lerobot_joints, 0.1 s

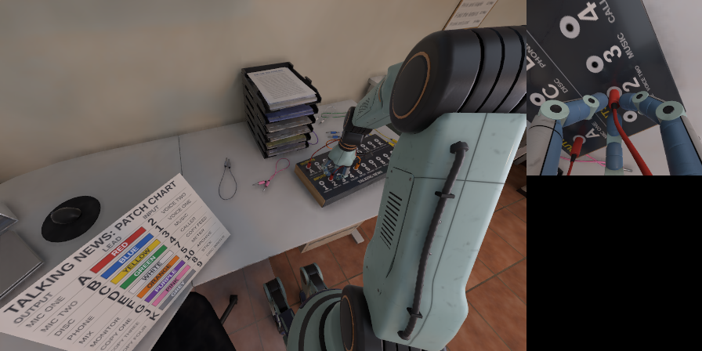R joints 31 20 106 8 45 -162, 382 -241 830, -1 0 -100, -57 82 0, 16, tips 0 -17 146, 13 7 146, -14 8 146. Torso joints 150. Base. Camera 54 184 1393, 58 -21 -79, -34 -94 0
{"j1.pos": 31.4, "j2.pos": 19.6, "j3.pos": 106.4, "j4.pos": 8.3, "j5.pos": 44.8, "j6.pos": -161.8, "grip.pos": 12, "thumb_x.pos": 0.0, "thumb_y.pos": -16.9, "thumb_z.pos": 146.4, "index_x.pos": 13.3, "index_y.pos": 7.3, "index_z.pos": 146.0, "middle_x.pos": -14.3, "middle_y.pos": 8.2, "middle_z.pos": 145.8, "t1.pos": 149.7, "forward.pos": 0.0, "left.pos": 0.0, "turn_left.pos": 0.0}

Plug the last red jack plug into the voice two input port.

{"j1.pos": 32.0, "j2.pos": 15.8, "j3.pos": 104.5, "j4.pos": 7.8, "j5.pos": 50.4, "j6.pos": -161.5, "grip.pos": 18, "thumb_x.pos": 0.0, "thumb_y.pos": -20.4, "thumb_z.pos": 146.4, "index_x.pos": 18.9, "index_y.pos": 10.9, "index_z.pos": 146.8, "middle_x.pos": -17.9, "middle_y.pos": 10.2, "middle_z.pos": 146.4, "t1.pos": 149.9, "forward.pos": 0.0, "left.pos": 0.0, "turn_left.pos": 0.0}
